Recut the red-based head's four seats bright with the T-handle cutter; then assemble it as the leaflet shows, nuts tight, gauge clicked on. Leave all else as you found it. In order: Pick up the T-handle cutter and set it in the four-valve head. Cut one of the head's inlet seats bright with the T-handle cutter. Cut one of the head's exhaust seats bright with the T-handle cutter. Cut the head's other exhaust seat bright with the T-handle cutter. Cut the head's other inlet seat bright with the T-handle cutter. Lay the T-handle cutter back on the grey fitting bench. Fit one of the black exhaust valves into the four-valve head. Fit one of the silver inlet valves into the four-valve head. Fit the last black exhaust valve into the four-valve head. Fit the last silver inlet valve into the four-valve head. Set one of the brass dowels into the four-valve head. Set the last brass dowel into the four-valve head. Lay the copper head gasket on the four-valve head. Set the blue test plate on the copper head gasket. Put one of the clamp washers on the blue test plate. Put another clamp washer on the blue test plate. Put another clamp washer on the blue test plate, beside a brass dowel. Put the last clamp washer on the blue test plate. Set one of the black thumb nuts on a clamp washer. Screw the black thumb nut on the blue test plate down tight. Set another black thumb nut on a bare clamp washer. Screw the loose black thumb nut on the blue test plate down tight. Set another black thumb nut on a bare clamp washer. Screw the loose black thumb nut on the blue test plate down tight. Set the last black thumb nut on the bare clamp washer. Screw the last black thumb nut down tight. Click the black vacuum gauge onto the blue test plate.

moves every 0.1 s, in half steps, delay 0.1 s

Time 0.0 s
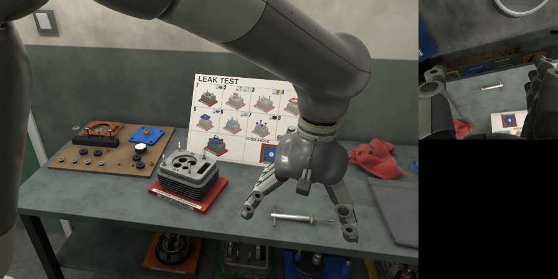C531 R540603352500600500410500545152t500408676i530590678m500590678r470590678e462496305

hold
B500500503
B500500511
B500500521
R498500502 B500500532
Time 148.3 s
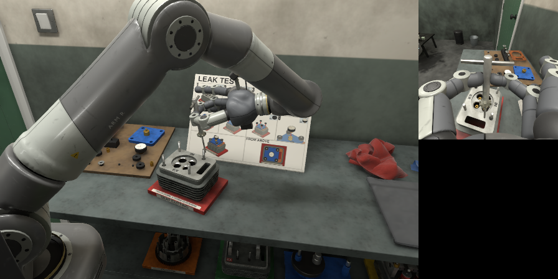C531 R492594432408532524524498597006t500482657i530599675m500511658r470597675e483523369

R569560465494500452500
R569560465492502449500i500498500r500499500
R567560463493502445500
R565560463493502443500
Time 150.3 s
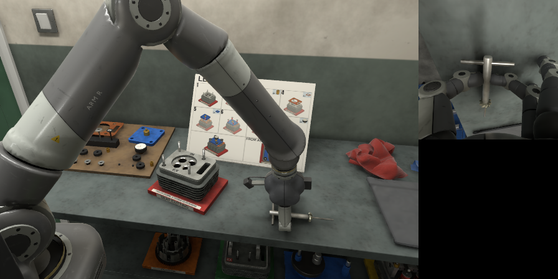C531 R551655402517598513520483597006t500482656i530596676m500511658r470595676e473517374

hold
R500500500500500500500
hold
hold
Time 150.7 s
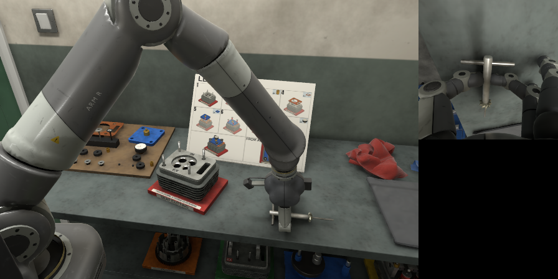C531 R551655402517598514520483597006t500482657i530596676m500511658r470595676e473517373

hold
R500500500500500500500
hold
hold
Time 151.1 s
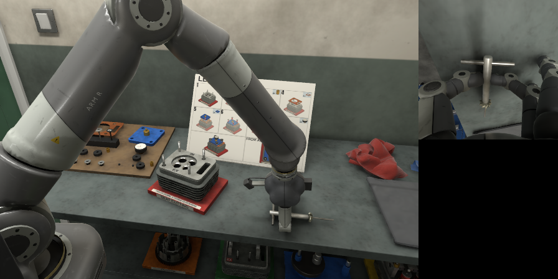C531 R551655402517598514520483596006t500482657i530596676m500511658r470595676e473517373

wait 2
Rt500512493i500499500m500480488
Rt500501499i500499500m500497499
Rt500499500i500501500m500501500
Rt500498500i500501500m500501500
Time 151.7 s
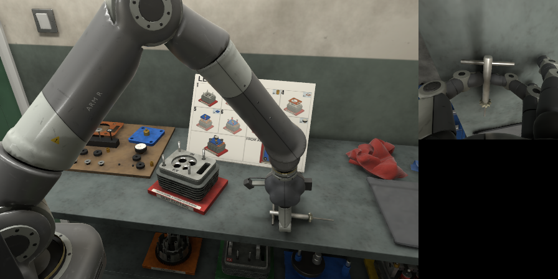C531 R551655402517598514520483596008t500481657i530596676m500512660r470595676e473517373

Rt500496500m500501499
Rt500492500i500505497m500507499r500507497
Rt500489501i500516490m500511500r500518490
Rt500489502i500522486r500520488
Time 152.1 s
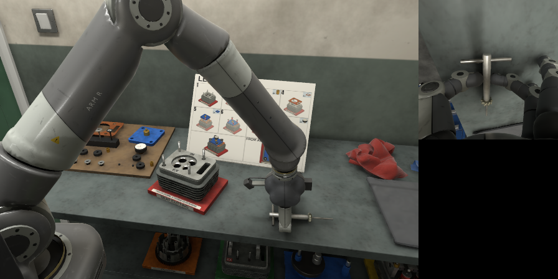C531 R551655402517598514520483597017t500477656i530599674m500517659r470598675e473517373

Rt500490503i500518488r500518488
Rt500492503i500513490r500513490
R498500500t500493503i500507494r500509493
R498496500498500500500r500506495
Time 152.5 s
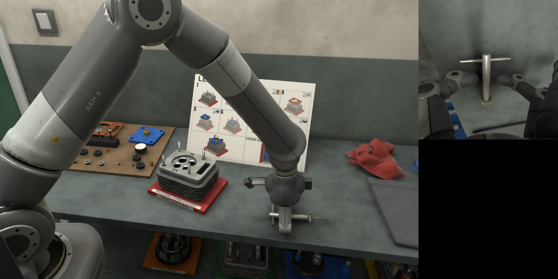C531 R552654402517598514520483597031t500470656i530620661m500524660r470618662e473517374

R498482500496500501500
R500460500495500505500t500498502i500502499
R500444502492500511500t500505500
R504442503485500521500t500508499
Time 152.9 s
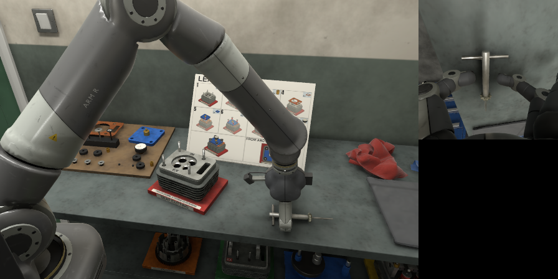C531 R551648402514598510520487597036t500465659i530625657m500525660r470624657e469515375

R504450503483498525500
R504466501486500518500
R500480498i500502498
R498492500497500504500
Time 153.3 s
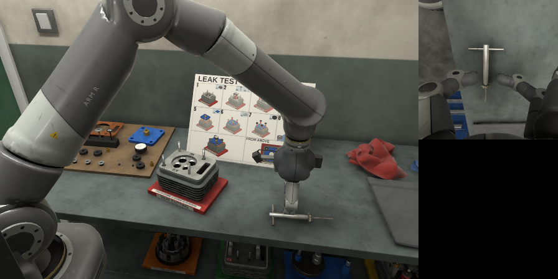C531 R551639402501600500521499598029t500472658i530623659m500525660r470624657e470517378

hold
hold
R500500500i500503497
R502500498
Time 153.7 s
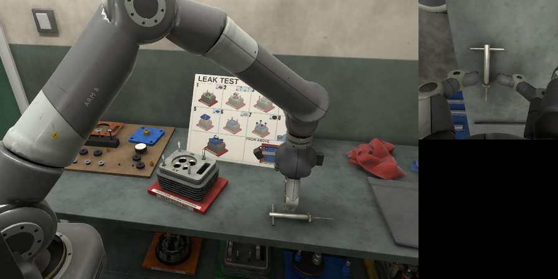C531 R551638402500600500520500598028t500473658i530623659m500525660r470624657e470518378

R503500495 B500500503
R504500493500502500500 B501500507
R504500491 B501500512
R507500485500502500500 B501500515
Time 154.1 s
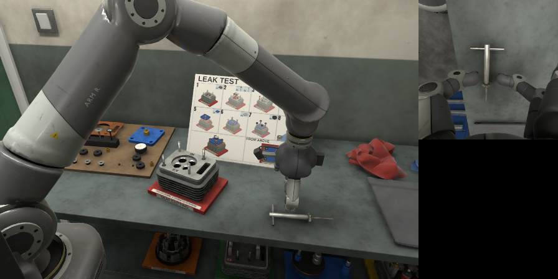C531 R551638402500600500520500598028t500473658i530622659m500525660r470624657e470518378

R511500478500504500500 B502500517
R515498473500506500500 B502500519
R516500469500506500500 B502500520
R520500464500506500500 B502500521
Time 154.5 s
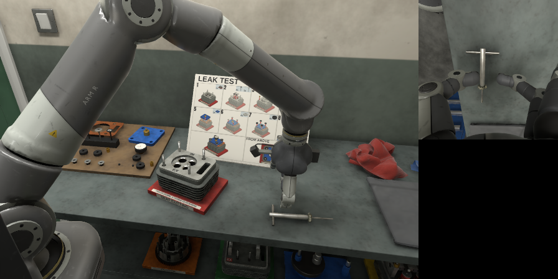C531 R549638406500600500518500598028t500473658i530622659m500525660r470624657e468518381

R522500461500508500500 B502500521
R522500463500508500500 B502500521
R521498461500508500500 B502500519
R521498463500508500500 B502500517
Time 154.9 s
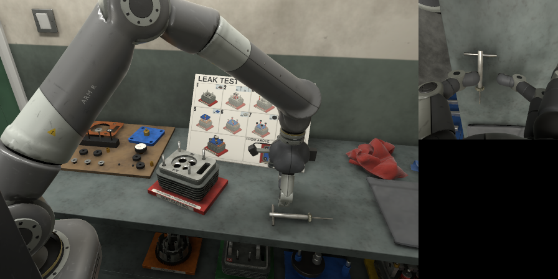C531 R548638407500600500517500599028t500473658i530622659m500525660r470624657e467518382

R521500465500506500500 B502500514
R517500470500506500500 B501500511
R516500476500506500500 B500500508
R513500479
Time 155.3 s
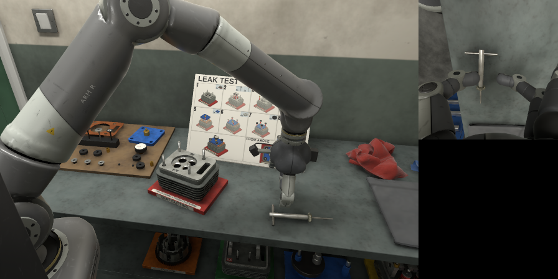C531 R549638406500600500518500598028t500473658i530622659m500525660r470624657e468519382

R509500482500502500500
R508500486500504500500
R506500490
hold
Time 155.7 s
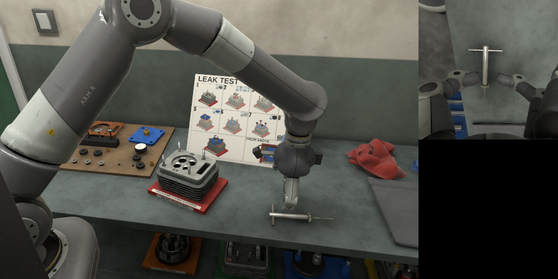C531 R551638402500600500520500598028t500473658i530622659m500525660r470624657e469519381

R500500500
hold
hold
R500488500t500498500m500502501
R497470501t500495500m500504501
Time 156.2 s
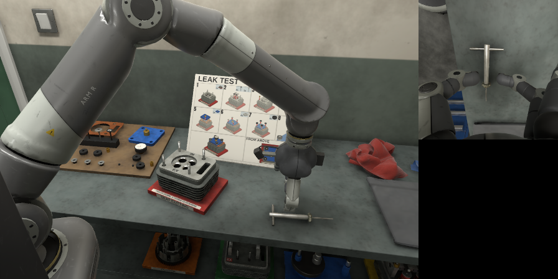C531 R551638402500600500520500598028t500473658i530622659m500525660r470624657e469519381

R488446508m500504500
R474428516
R446430532
R420444550
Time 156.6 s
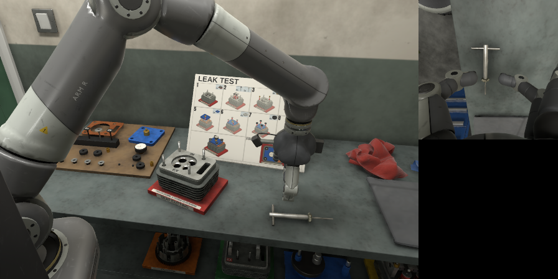C531 R547626404500600500520500598036t500469658i530622659m500528660r470624657e460512378

R404466563
R399486565
R396496566
R396498566
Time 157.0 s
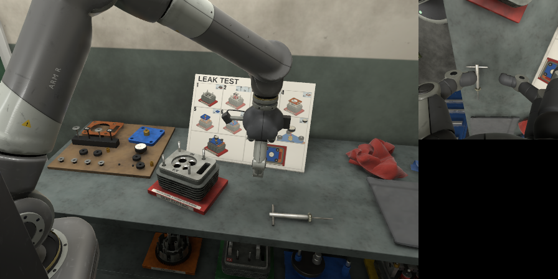C531 R526619418500600500520500598037t500468658i530622659m500529660r470624657e446505378

R396500566
R397500564
R397500564
R397498564
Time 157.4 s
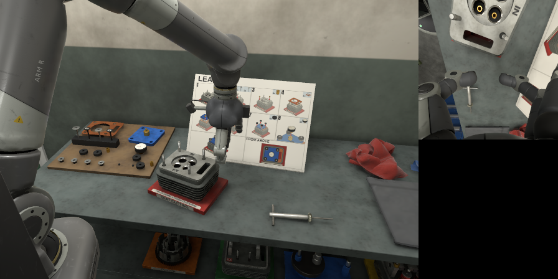C531 R503619432500600500520500598037t500468658i530622659m500529660r470624657e435501377

R397500564
R396500566
R396498566
R396498566
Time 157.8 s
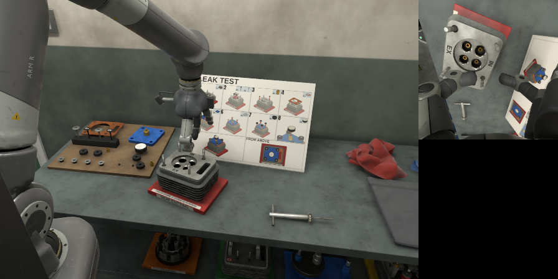C531 R483619445500600500520500598037t500468658i530622659m500529660r470624657e429501378

R396500566
R399500565
R397500564
R397500564
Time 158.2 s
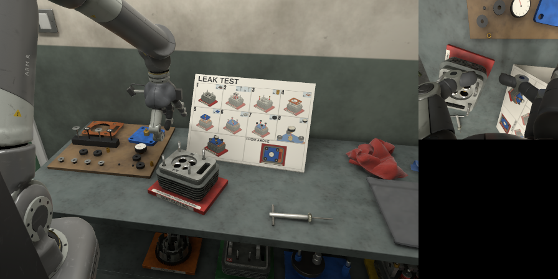C531 R457619461500600499521501598037t500468658i530622659m500529660r470624657e420502383

R396498566
R396498566
R397500564
R399502563502498501500
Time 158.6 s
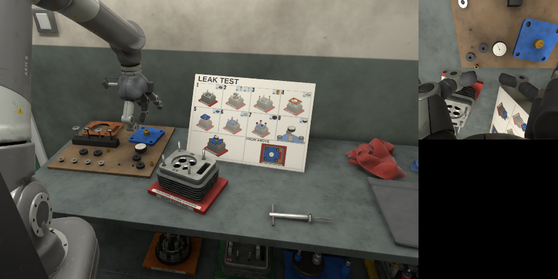C531 R434619475500600499520501598037t500468658i530622659m500529660r470624657e412507391

R399506565
R402514562
R419528552e460538540
R442538537
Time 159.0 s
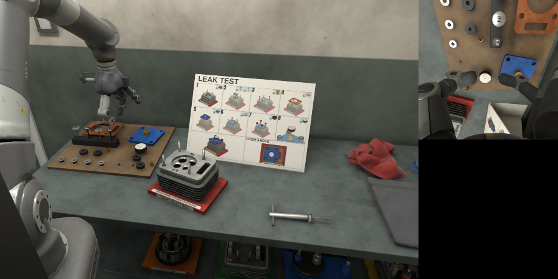C531 R415620488500600500520500598037t500468658i530622659m500529660r470624657e406512397

R470538520
R491530505
R500516500
hold
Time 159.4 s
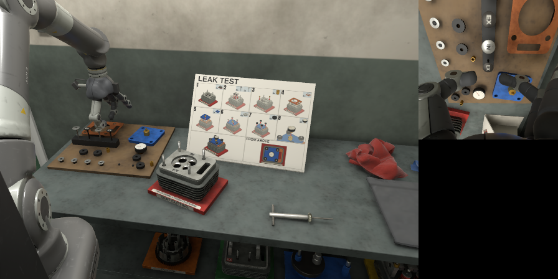C531 R406629493500600500520500598037t500468658i530622659m500529660r470624657e401518403

hold
hold
R502506501
R503514503
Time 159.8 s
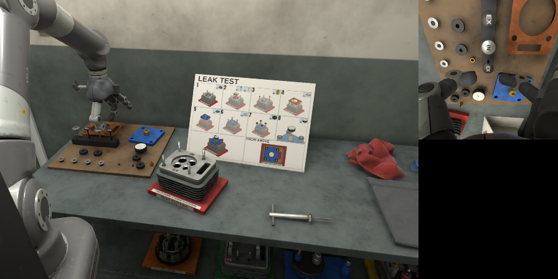C531 R407629493500600500520500598037t500468658i530622659m500529660r470624657e402518403

R503526503
R501532503
R500528500
R500520500
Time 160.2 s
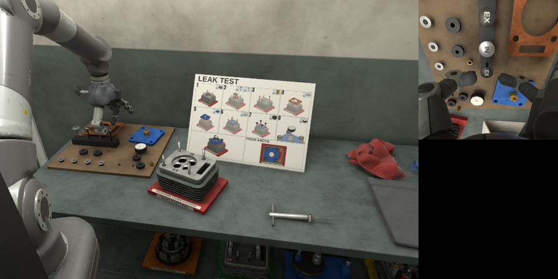C531 R407635493500600500520500598037t500468658i530622659m500529660r470624657e402521406

hold
R500502500
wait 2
Rt500508499i500502498m500495500
hold
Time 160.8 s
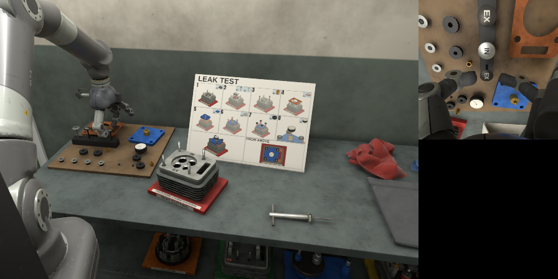C531 R407636494500600500520500598037t500469658i530622659m500529660r470624657e402521406

Rt500507500m500495500
Rm500495500
Rm500495500
Rt500502500m500495500
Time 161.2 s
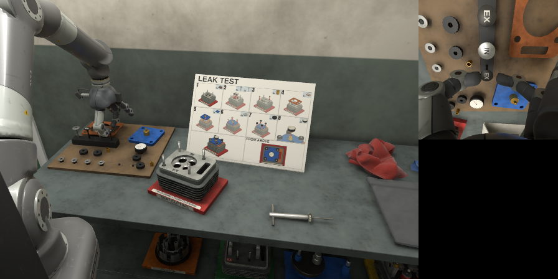C531 R407636494500600500520500598023t500476658i530621660m500522660r470624657e402521406

Rt500503500m500495500
Rt500504499m500495500
Rt500499499m500499500
Rt500500499i500502498m500498499r500499501
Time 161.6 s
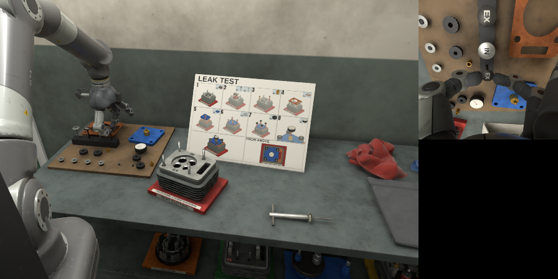C531 R407636494500600500520500598016t500478658i530621660m500518660r470624657e402521406

Rt500501499i500498501m500496498r500493505
Ri500495504r500493506
R500494500t500503499i500495504m500496499r500492506
R500482500i500497502r500492506
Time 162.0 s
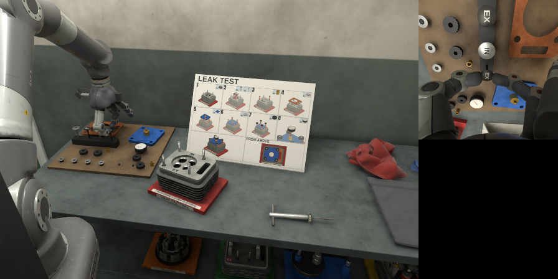C531 R407636493500600500520500598015t500478657i530615665m500516659r470618662e402521406

R503462499t500504499i500498501r500492506
R507442494500502500500m500496498r500492505
R524436477i500502499r500492505
R550442455500504500500m500495498r500492505
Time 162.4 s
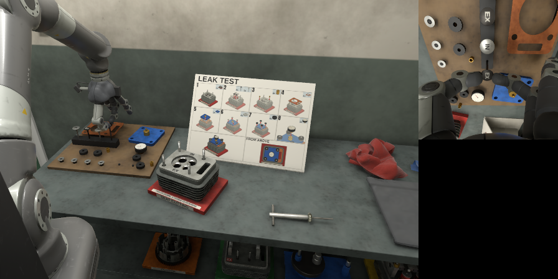C531 R408627493500600500520500598015t500478658i530607671m500517660r470609669e403516401

R574456439500506500500i500504497r500493504
R585468428498508499500
R589476424498510499500
R589478424498510499500
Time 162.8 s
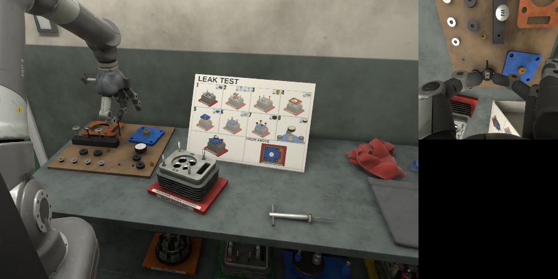C531 R424618479500600501525499597015t500478658i530607671m500517660r470601673e410505388

R591480422498510499500
R591480422498510499500
R591480422498510499500
R589480424498512499500
